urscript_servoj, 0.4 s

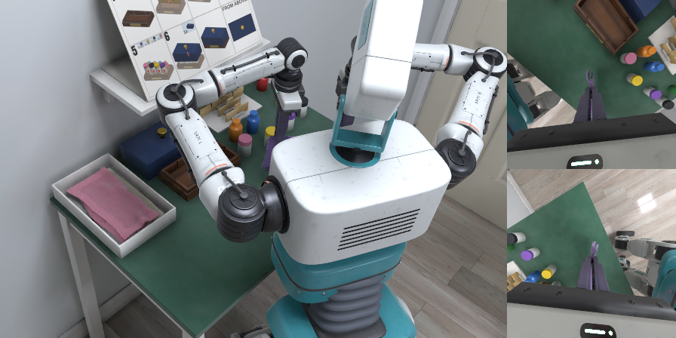R joints 111 49 -96 118 -74 92 -13, 384 -191 204, 0 0 -100, -99 15 0, 4. L joints 96 12 -81 94 97 -99 -15, 408 -8 205, 0 -1 -100, 99 -15 1, 4. Torso joints 327. Base. Camera -600 527 1194, 64 -30 -70, -35 -93 8
servoj([1.9311, 0.8570, -1.6826, 2.0581, -1.2903, 1.6035, -0.2268]) # right
rq_move(246) # right
servoj([1.6836, 0.2035, -1.4126, 1.6460, 1.6923, -1.7359, -0.2638]) # left
rq_move(247) # left
set_torso([0.327])
set_base([0.000, 0.000, 0.0000])

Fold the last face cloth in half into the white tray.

servoj([1.9374, 0.8313, -1.6791, 2.0873, -1.2717, 1.5938, -0.1258]) # right
rq_move(255) # right
servoj([1.6786, 0.2338, -1.4068, 1.6682, 1.6973, -1.7493, -0.3131]) # left
rq_move(255) # left
